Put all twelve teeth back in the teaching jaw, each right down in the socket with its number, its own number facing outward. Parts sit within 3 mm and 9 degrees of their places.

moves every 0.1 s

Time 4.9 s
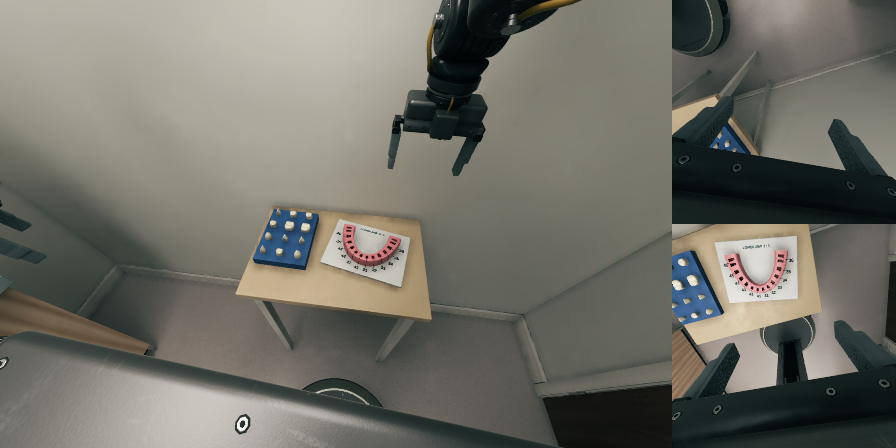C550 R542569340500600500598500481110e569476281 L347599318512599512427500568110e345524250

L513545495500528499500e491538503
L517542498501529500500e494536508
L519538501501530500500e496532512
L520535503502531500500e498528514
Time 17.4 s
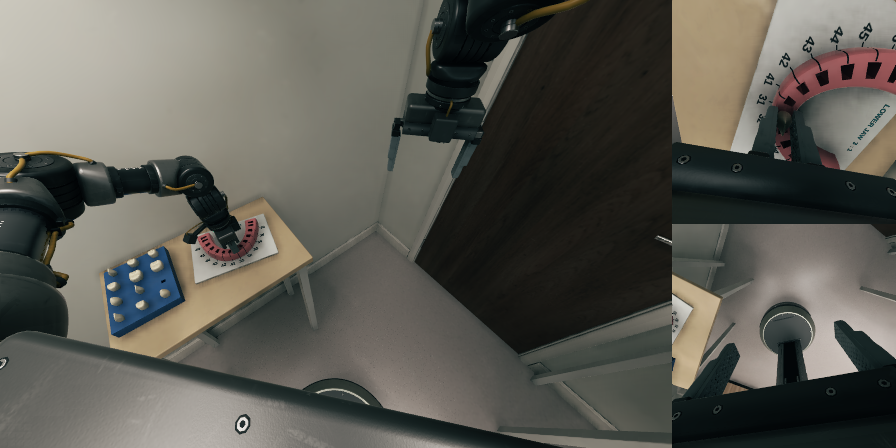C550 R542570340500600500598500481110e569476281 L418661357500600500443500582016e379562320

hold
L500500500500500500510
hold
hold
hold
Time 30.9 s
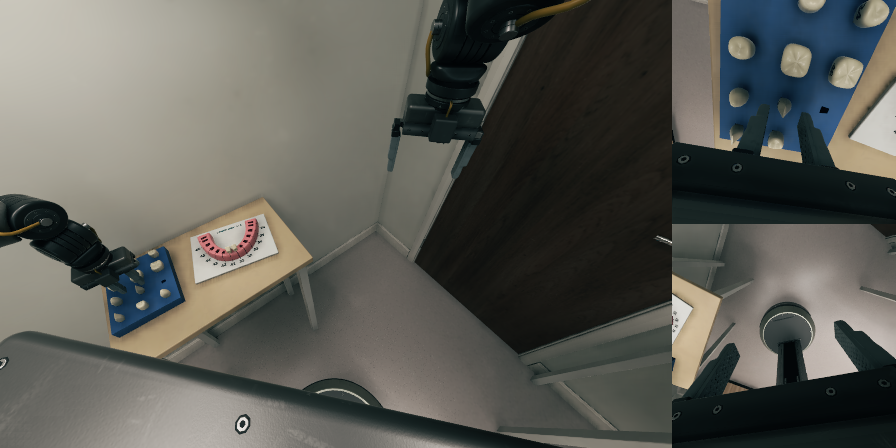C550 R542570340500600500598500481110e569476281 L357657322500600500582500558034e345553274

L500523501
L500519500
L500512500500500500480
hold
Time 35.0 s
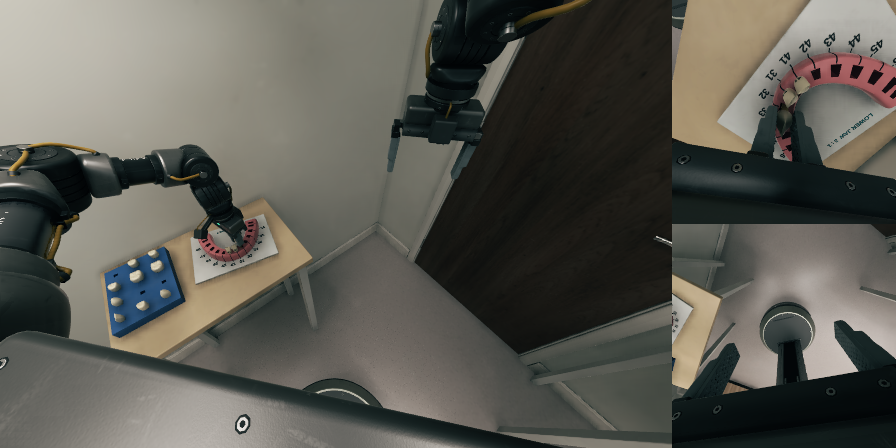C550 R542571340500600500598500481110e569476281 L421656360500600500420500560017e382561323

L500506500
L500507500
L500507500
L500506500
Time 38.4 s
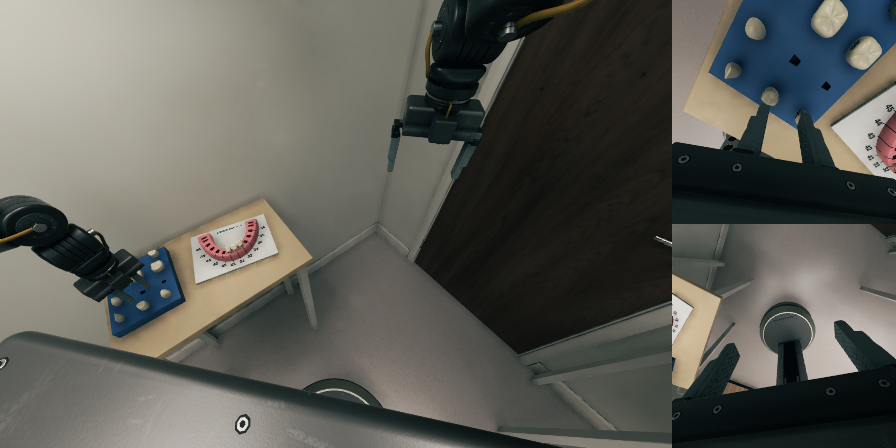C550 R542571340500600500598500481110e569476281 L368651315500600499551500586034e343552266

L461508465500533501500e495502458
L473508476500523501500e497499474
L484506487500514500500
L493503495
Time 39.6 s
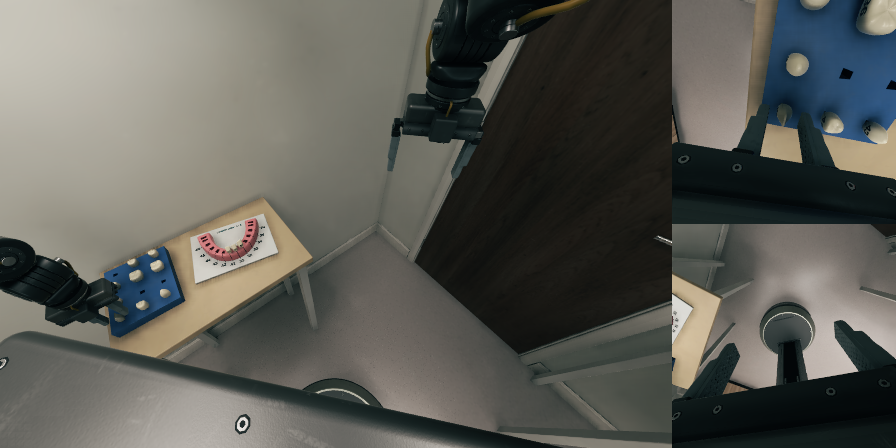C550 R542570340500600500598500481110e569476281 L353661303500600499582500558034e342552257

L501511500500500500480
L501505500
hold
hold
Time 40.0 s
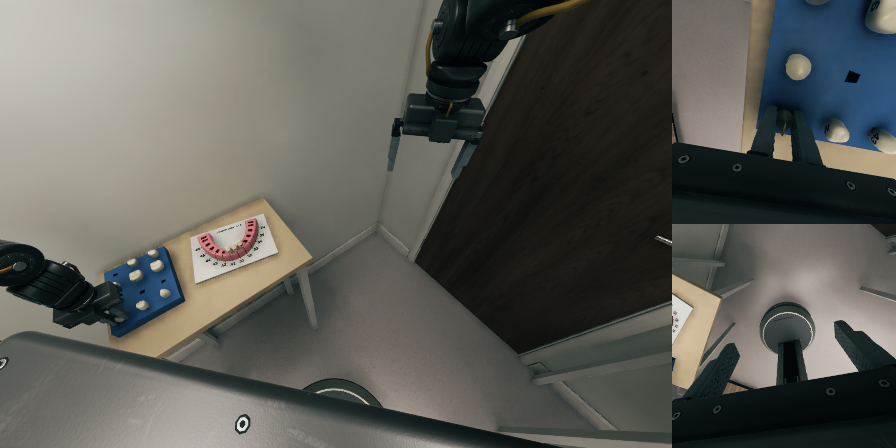C550 R542570340500600500598500481110e569476281 L353665303500600499582500558018e342553260

L500498500
L500492500
L500483500
L501471501501499500500
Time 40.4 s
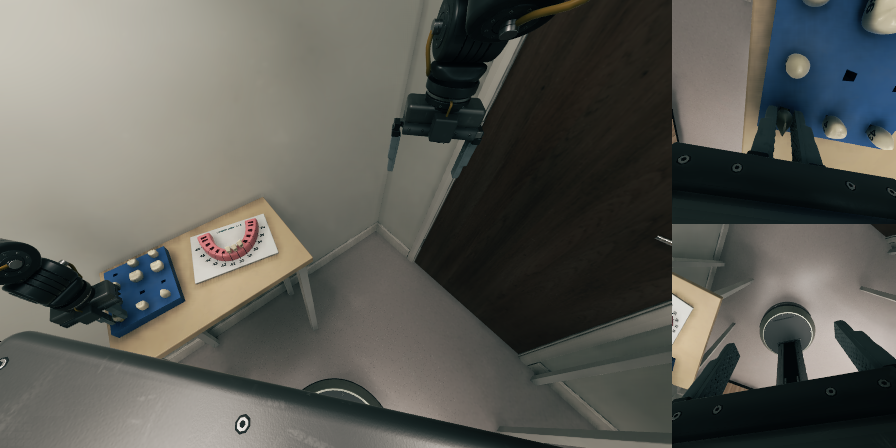C550 R542570340500600500598500481110e569476281 L353662303500600499582500558017e342552258

L504463503500498500500
L514461512500494500500
L525464523500489500500
L537475536500483500500
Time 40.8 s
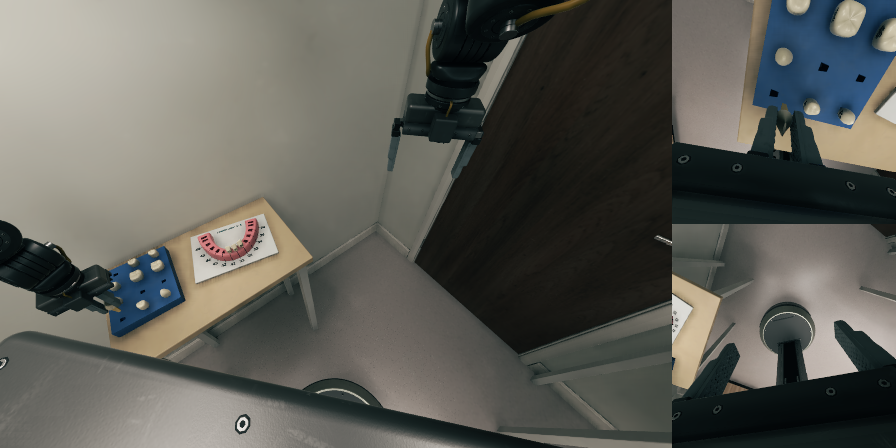C550 R542570340500600500598500481110e569476282 L358648307500600500577500564017e342551256

L546486545499479500500
L552496550499477500500
L554499552499476500500
L554500551500476500500e525502569
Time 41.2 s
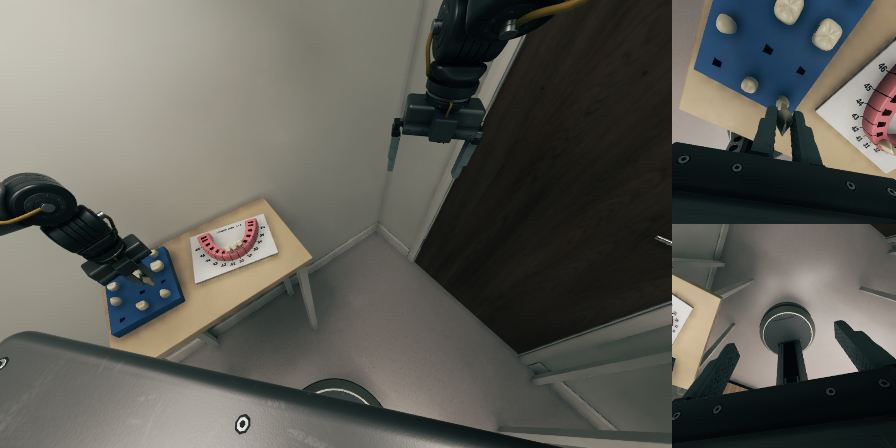C550 R542570340500600500598500481110e569476281 L376645324500600499556500583017e347552277

L554499550500475500500e530499568
L554499551500475500500
L552500550500475500500
L548504545500478500500
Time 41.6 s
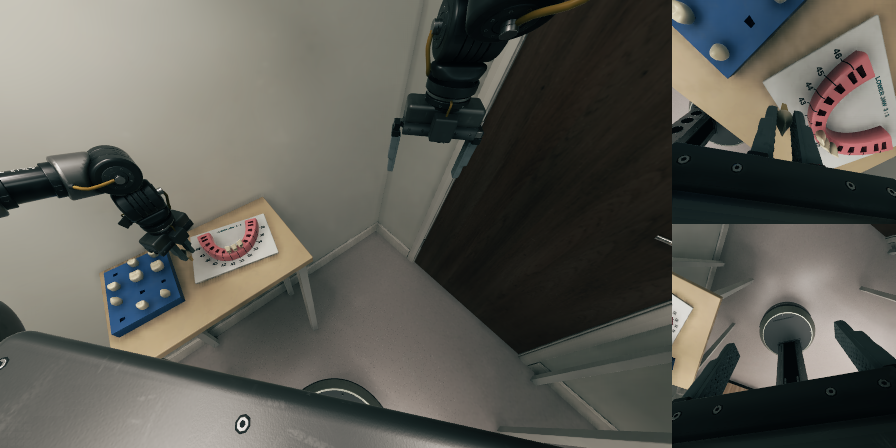C550 R542570340500600500598500481110e569476281 L396644343500600499527501596017e359552301

L541509538501481500500
L527515526501488500500
L515518515501493500500
L505518505500497500500
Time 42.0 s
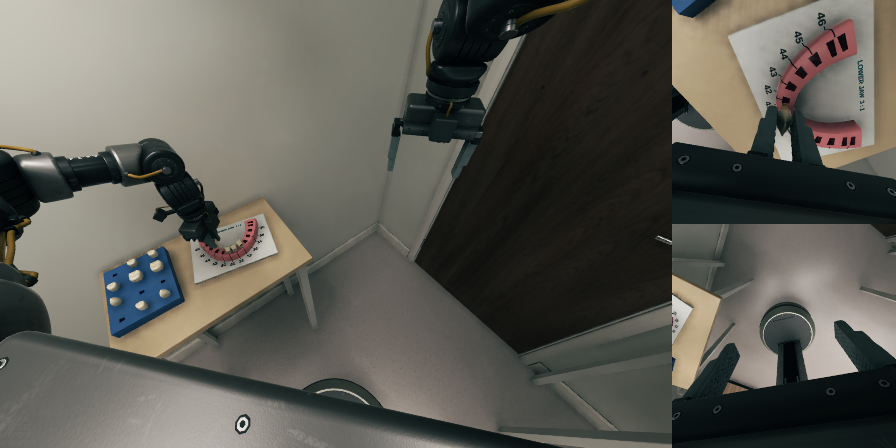C550 R542570340500600500598500481110e568476281 L408648353500600499509501600017e370556313

L502514501
L500508500
L500503500
hold
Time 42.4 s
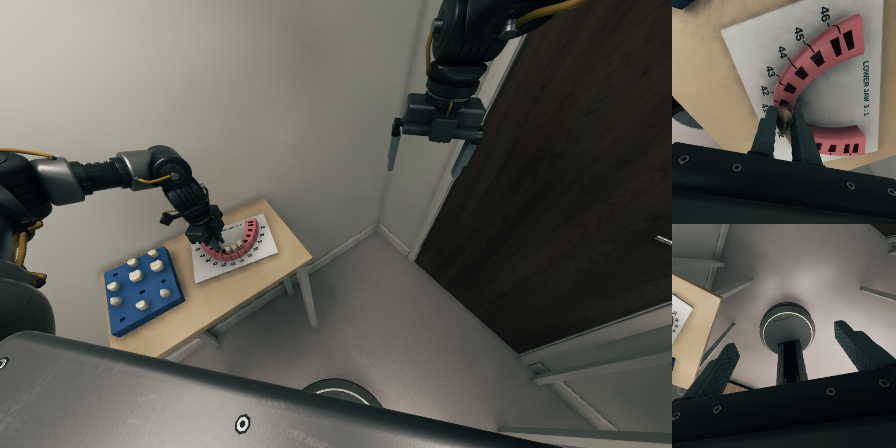C550 R542570340500600500598500481110e569476281 L409653355500600499508501600017e372558315

hold
hold
hold
L500502500
L500504500
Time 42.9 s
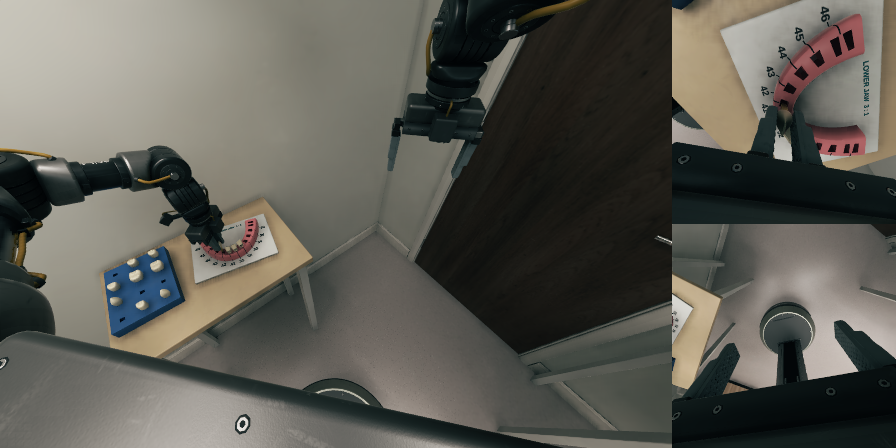C550 R542570340500600500598500481110e569476281 L409654355500600500508500600017e372558315

L500506500
L500506500
L500506500
L500506500
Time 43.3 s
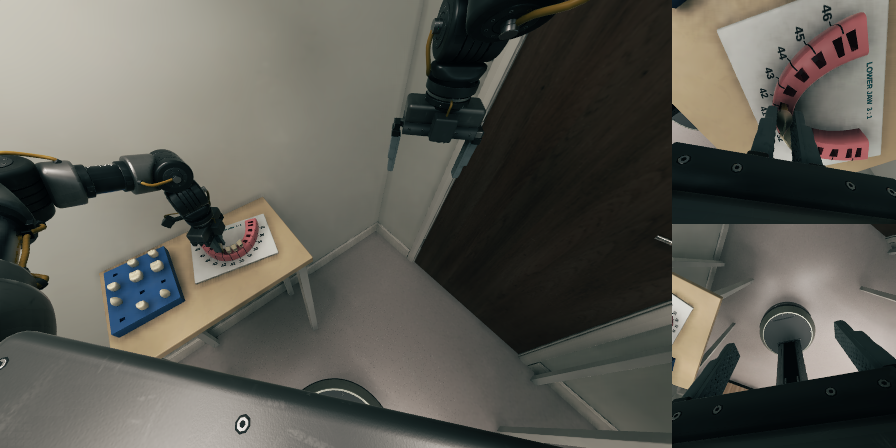C550 R542570340500600500598500481110e569476281 L409656355500600500508500600017e372559315

L500506499
L500506499
L500506500
L500506500
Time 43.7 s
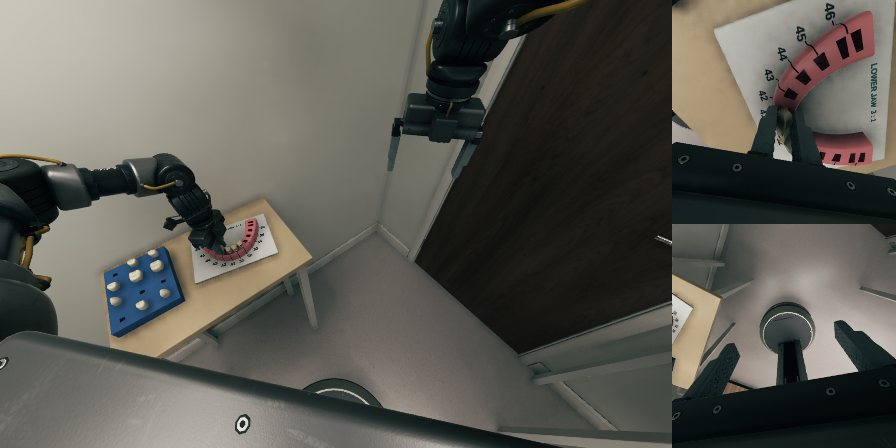C550 R542570340500600500598500481110e569476281 L409658355500600500508500600017e372561315

L500506500
L500506500
L501506500
L500507500
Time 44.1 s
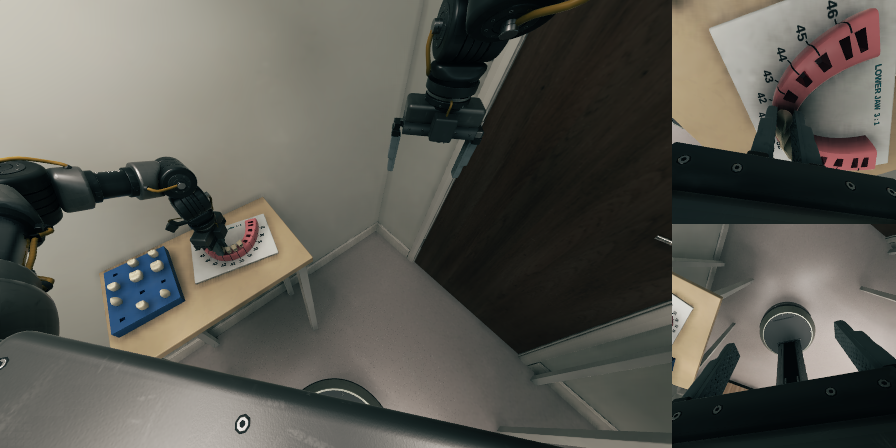C550 R542570340500600500598500481110e569476281 L409661355500600499508501600017e373562315

L500506500
hold
L500500500
hold
L500500500500500500497
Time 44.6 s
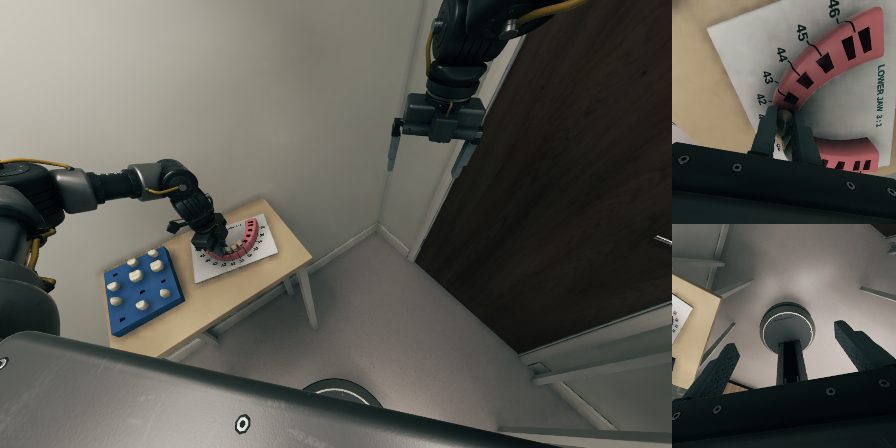C550 R542570340500600500598500481110e569476281 L409662355500600500508500600017e373563316

hold
hold
L500500500500500500510
hold
hold
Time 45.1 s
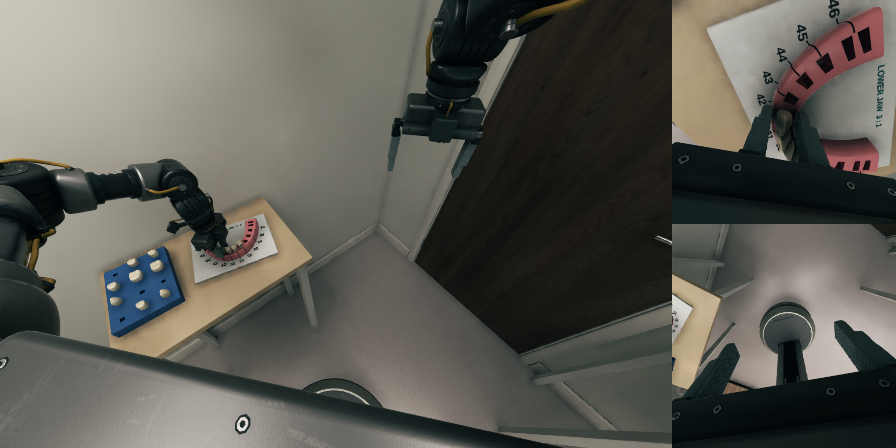C550 R542570340500600500598500481110e569476281 L409662355500600500508500600027e373563315

hold
L500499500
L500494500
L500487500
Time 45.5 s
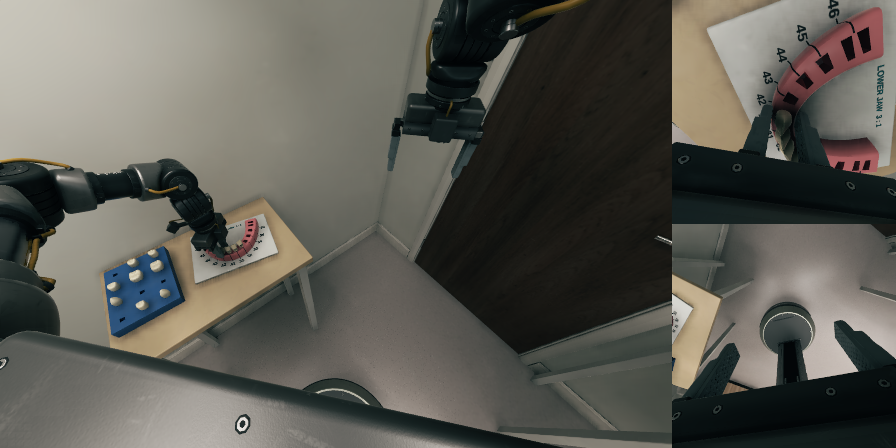C550 R542570340500600500598500481110e569476281 L409661355500600499508501600027e373562315

L499479499
L497474497500501500511
L488476491500505500500
L477483484500510500500
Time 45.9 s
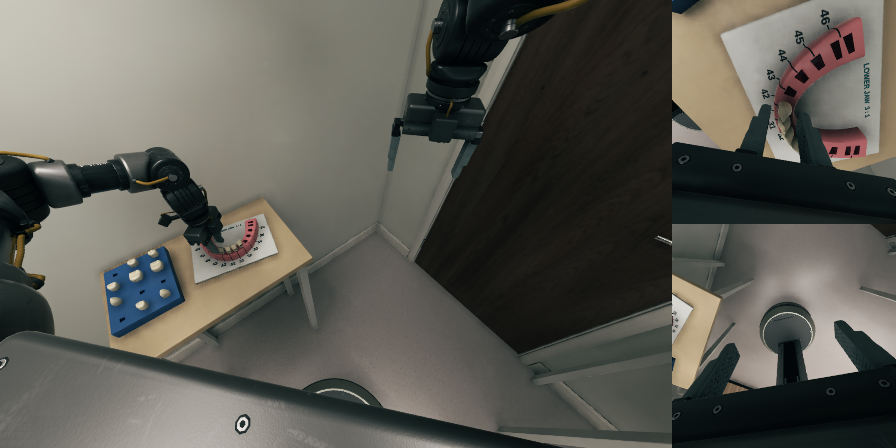C550 R542570340500600500598500481110e569476281 L407653354500600500510500600038e370558313

L462491475500515500500
L451497468499519500500
L443499463499522500500
L441500461500523500500
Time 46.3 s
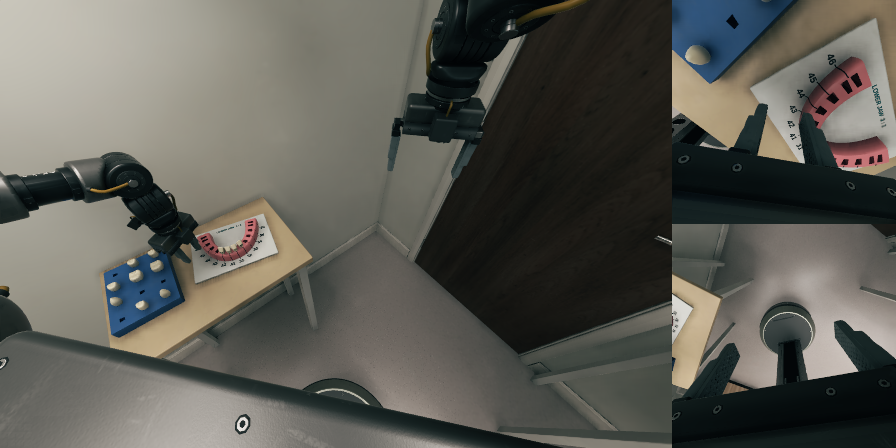C550 R542570340500600500598500481110e569476281 L393650345500600499529501596038e358556299

L441500460500524500500
L443500461500524500500
L442500461500524500500
L442501462500523500500
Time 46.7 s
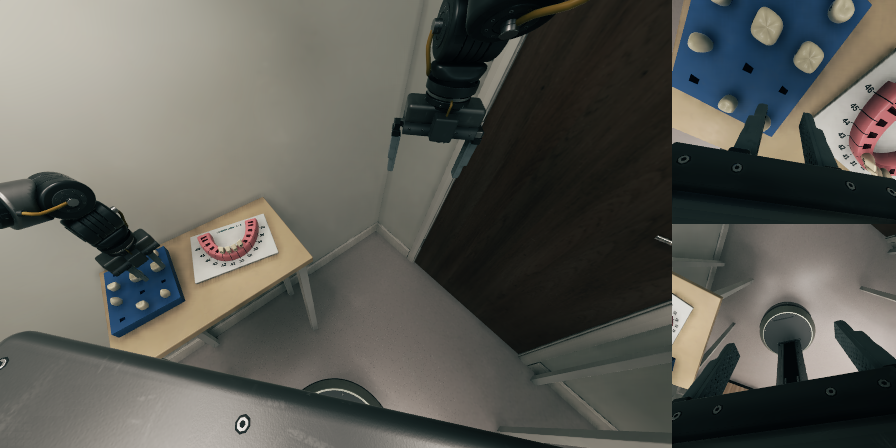C550 R542570340500600500598500481110e569476281 L368650329500600499560500580038e347554279

L444504464500522500500
L449507467500520500500
L460509474500516500500
L473508482500511501500
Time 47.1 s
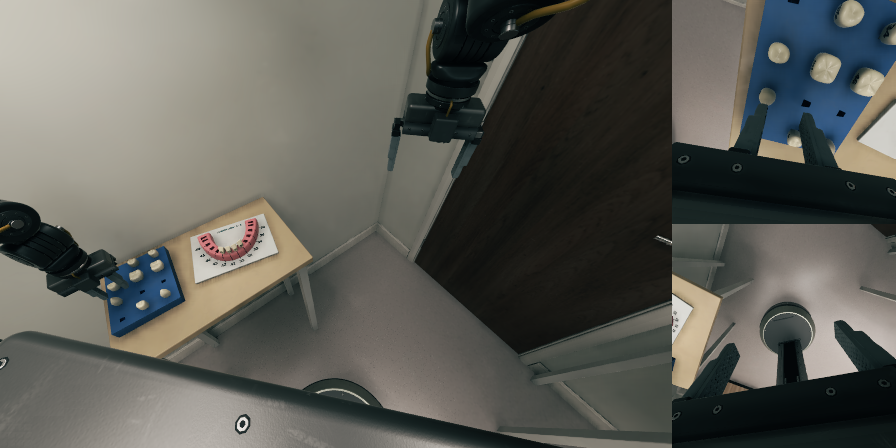C550 R542570340500600500598500481110e569476281 L348653316500600500578500562038e343552265

L487505491500506501500
hold
hold
hold
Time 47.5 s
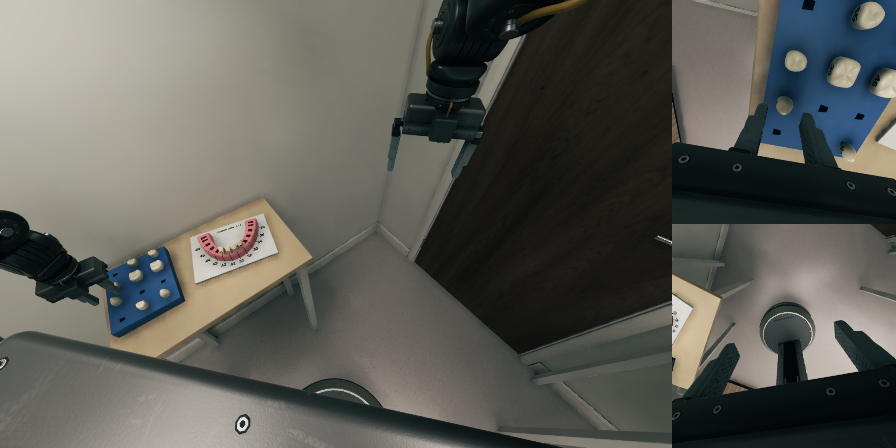C550 R542570340500600500598500481110e569476281 L345654314500600500582501558038e343552263

hold
L500508500
L501516500
L501522500
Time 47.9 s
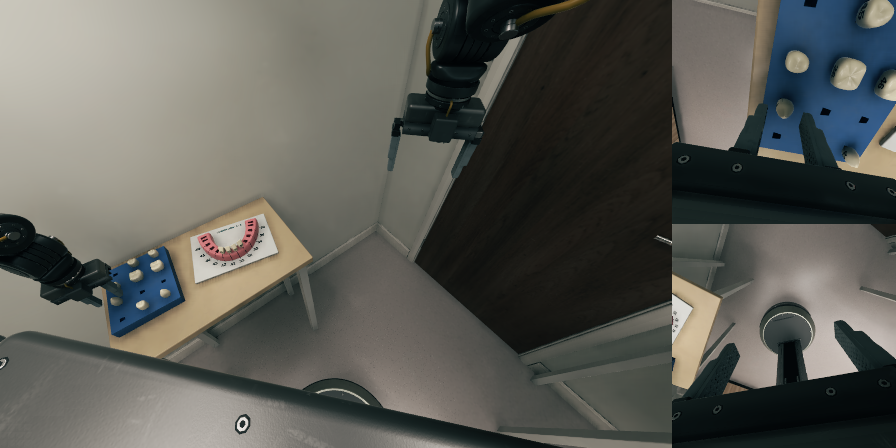C550 R542570340500600500598500481110e569476281 L345658314500600499581501558038e343552265

L501522500
L500518500
L500512500500500500480
hold
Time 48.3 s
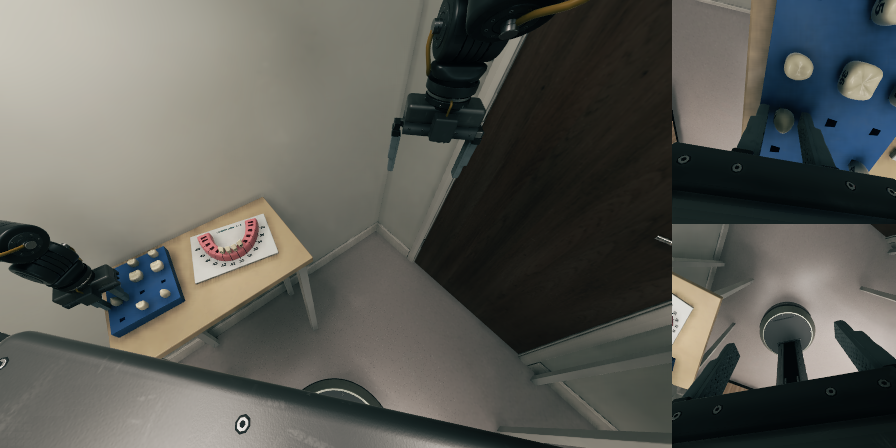C550 R542570340500600500598500481110e569476281 L345664314500600499582501558035e344554268

hold
hold
L501499500
L500492500
L500483500
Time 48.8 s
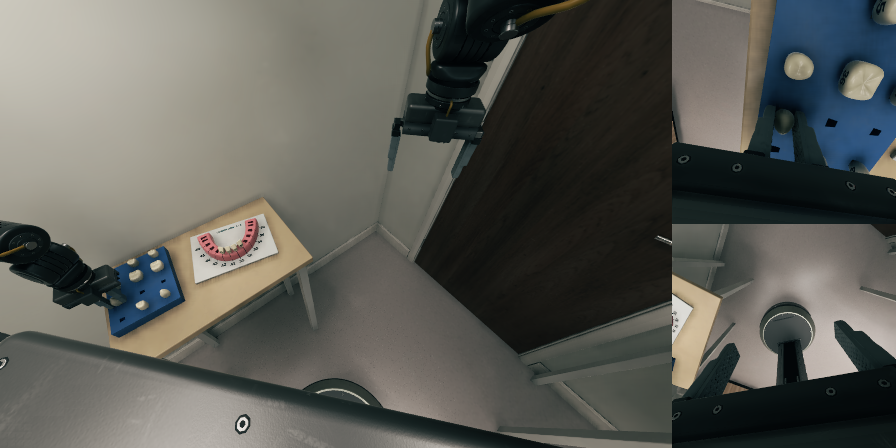C550 R542570340500600500598500481110e569476281 L345664314500600499581501558022e344554268

L501471501500499500500
L505464502500497500500
L515461509500489500500
L525464516500481500500
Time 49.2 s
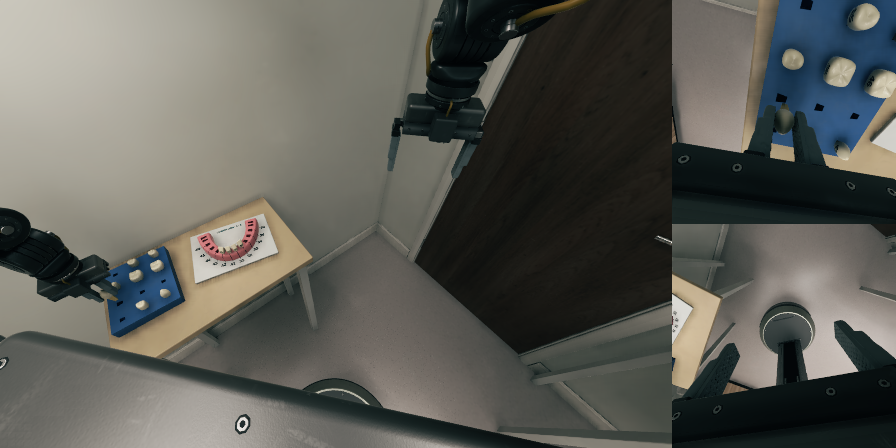C550 R542570340500600500598500481110e569476281 L347651315500600500578500562022e343551263

L539475526500470500500
L548486533499462500500
L555495537499458500500
Re500500500 L556498537500456499500e516502550
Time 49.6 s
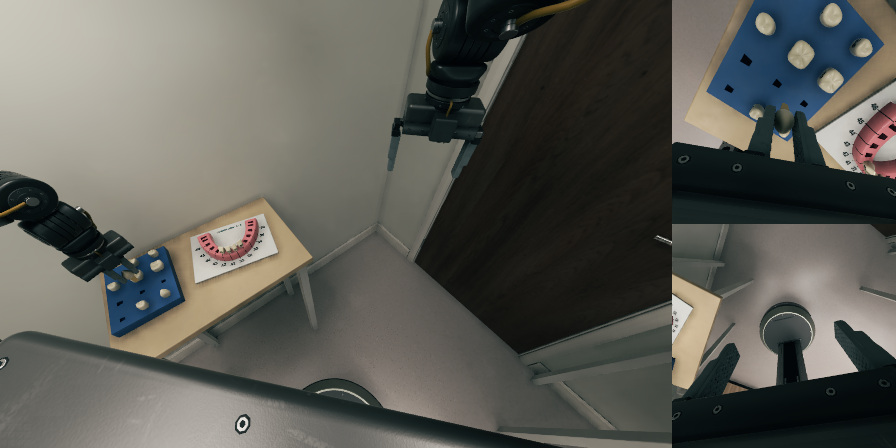C550 R542570340500600500598500481110e569476281 L363644326500600499543501590022e346552274

L556500536500456499500
L555499537500455500500
L556500536500455500500
L556500537500455500500
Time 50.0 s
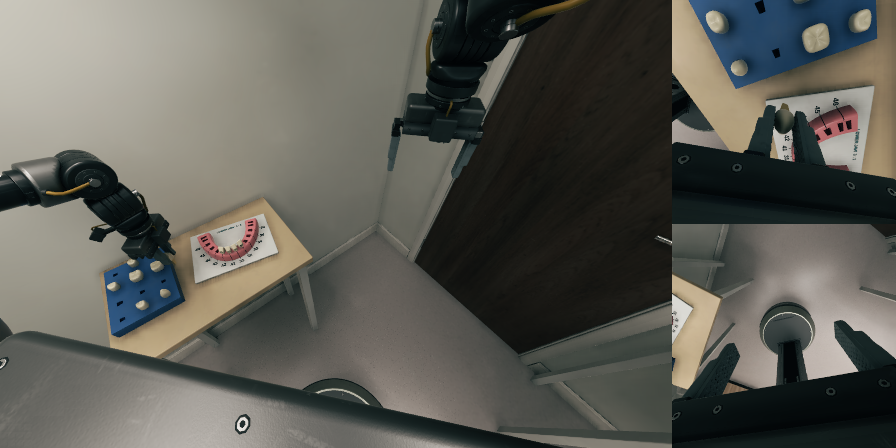C550 R542570340500600500598500481110e569476281 L385644340500600499487501599022e354553294

L556500537500455500500
L556500537500455500500e538501549
L556500537500455500500e542496548
L555500536501457500500
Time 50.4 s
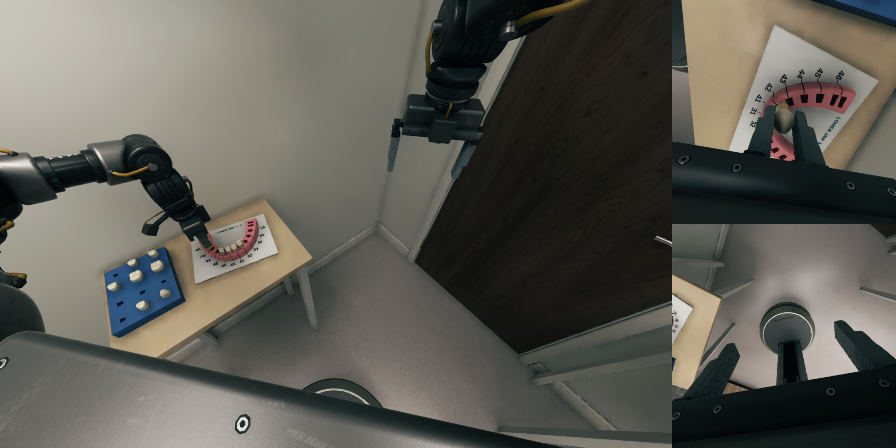C550 R542571340500600500598500481110e569476281 L406645353500600499435501576022e369554312

L550504532501460500500
L542508527501466500500e538503531
L528515519500476499500e529503522
L515518511500487499500e519507514
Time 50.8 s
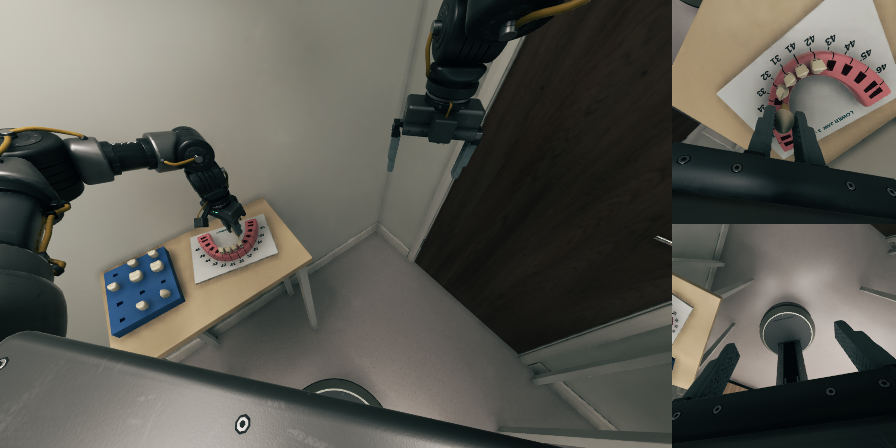C550 R542571340500600500598500481110e568476281 L422647364500600500408500540022e383555324

L506518504500494500500
L501513501
L500507500
hold
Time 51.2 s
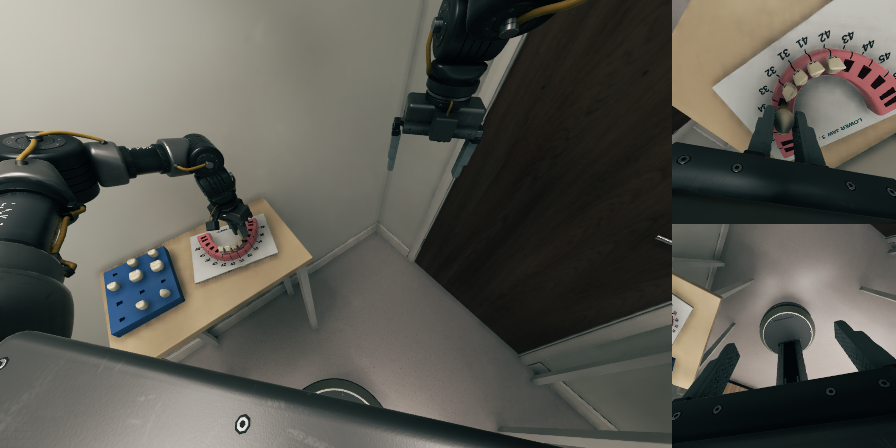C550 R542570340500600500598500481110e569476281 L424653365500600500406500535022e386557326

hold
hold
hold
L500501499
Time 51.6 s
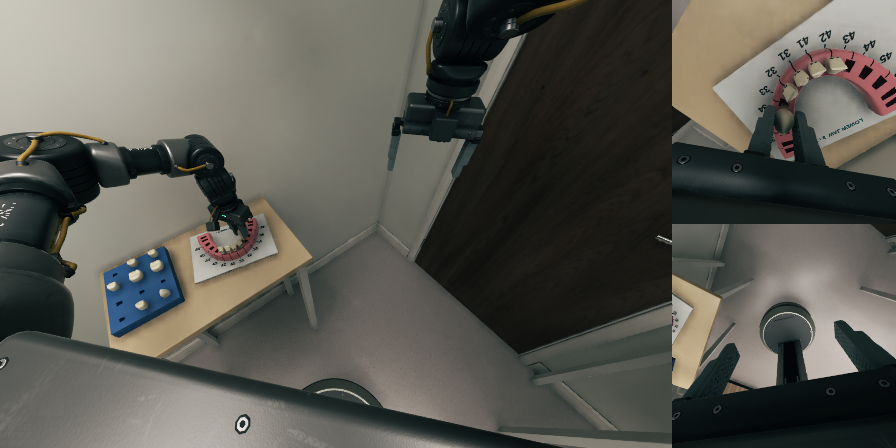C550 R542570340500600500598500481110e569476281 L424653365500600500406500535022e386558326

L500502499
L500504499
L500505499
L500506500
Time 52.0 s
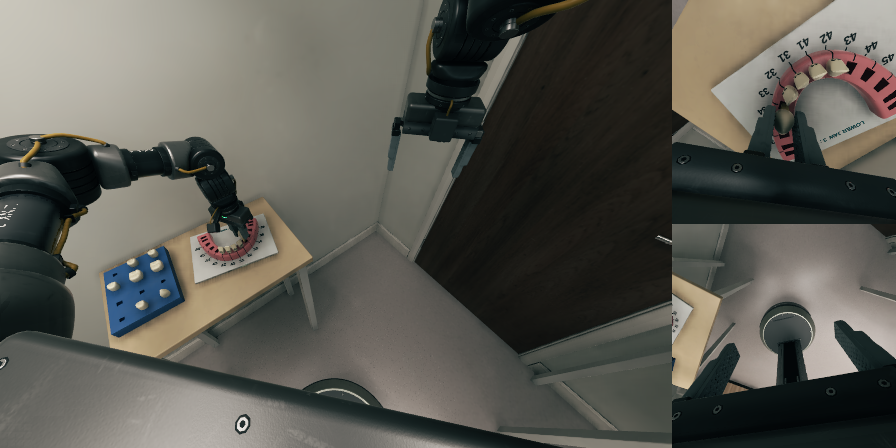C550 R542570340500600500598500481110e569476281 L424654365500600500406500535022e386558326

L501506500
L501506500
L500506500
L500507500
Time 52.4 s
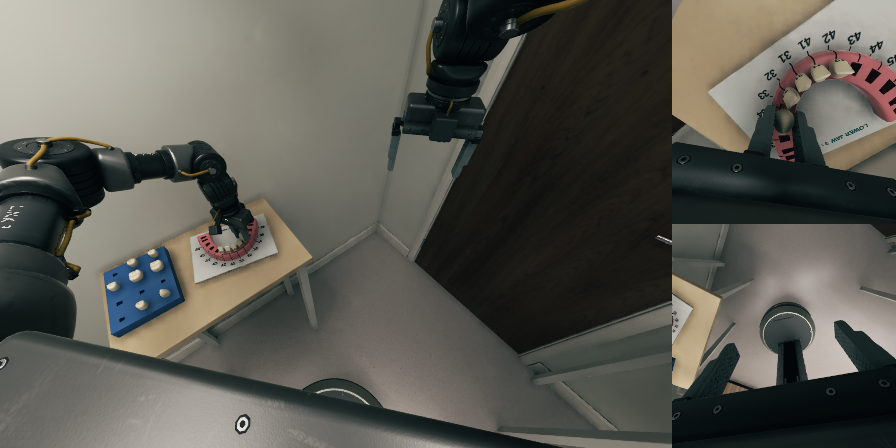C550 R542570340500600500598500481110e569476281 L424657365500600500406500535022e387560326

L500507500
L500507499
L500506500
L500506500
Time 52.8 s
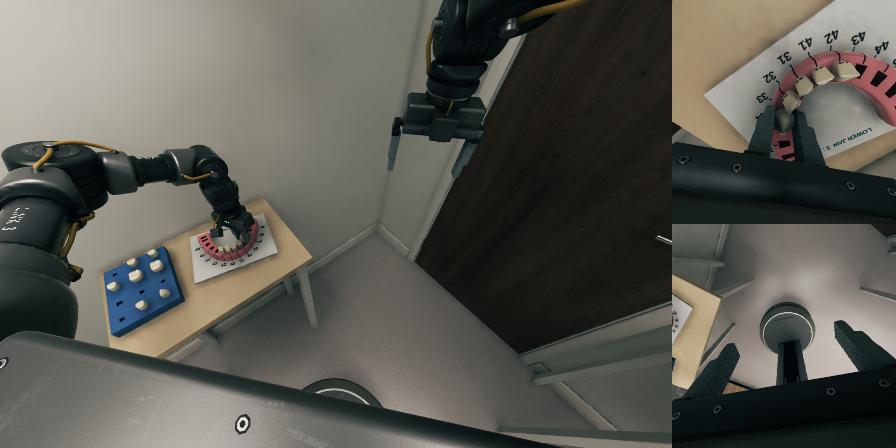C550 R542570340500600500598500481110e569476281 L424659365500600500406500535022e387561326

L500506500
L500506500
L500505500
hold
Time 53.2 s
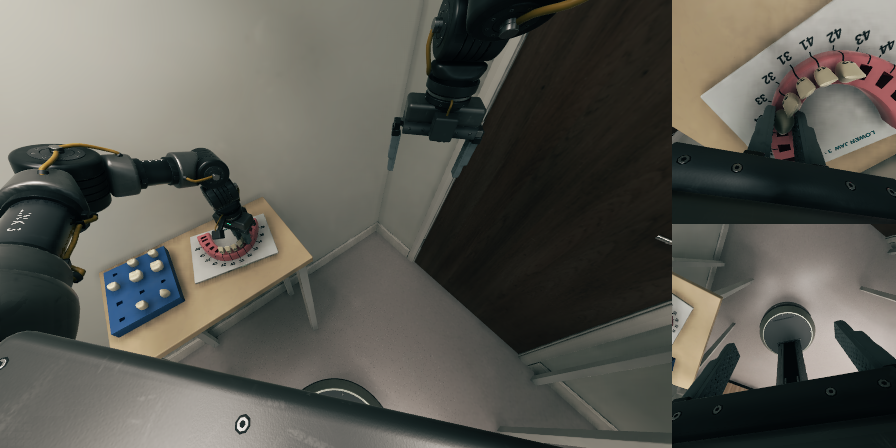C550 R542570340500600500598500481110e569476281 L424661365500600500406500535022e388563326

hold
hold
L500501499500500500510
hold
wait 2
